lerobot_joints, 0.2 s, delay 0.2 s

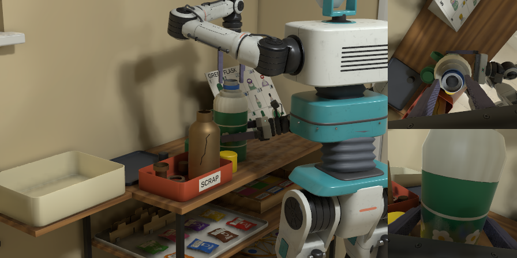R joints 43 19 -87 87 -63 -10 -70, 470 174 93, 44 88 -18, 89 -45 0, 123. L joints 106 36 -92 97 104 -96 45, 462 157 293, 0 0 -100, -28 -96 0, 62. Torso joints 398. Base. Camera -1477 1136 725, 88 -38 -27, -40 -92 0
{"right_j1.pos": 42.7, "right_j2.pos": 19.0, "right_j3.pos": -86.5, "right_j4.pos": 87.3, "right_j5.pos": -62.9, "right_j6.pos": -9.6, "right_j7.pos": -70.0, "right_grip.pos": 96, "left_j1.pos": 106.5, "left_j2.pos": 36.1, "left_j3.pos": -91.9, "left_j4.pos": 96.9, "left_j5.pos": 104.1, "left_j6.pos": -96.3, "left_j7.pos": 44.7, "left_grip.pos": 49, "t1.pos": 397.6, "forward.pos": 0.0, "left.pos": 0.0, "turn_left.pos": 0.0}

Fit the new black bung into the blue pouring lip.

{"right_j1.pos": 43.2, "right_j2.pos": 19.1, "right_j3.pos": -87.1, "right_j4.pos": 87.6, "right_j5.pos": -62.1, "right_j6.pos": -10.0, "right_j7.pos": -70.1, "right_grip.pos": 88, "left_j1.pos": 109.2, "left_j2.pos": 42.6, "left_j3.pos": -91.4, "left_j4.pos": 96.0, "left_j5.pos": 105.2, "left_j6.pos": -100.2, "left_j7.pos": 37.5, "left_grip.pos": 49, "t1.pos": 397.0, "forward.pos": 0.0, "left.pos": 0.1, "turn_left.pos": 0.0}
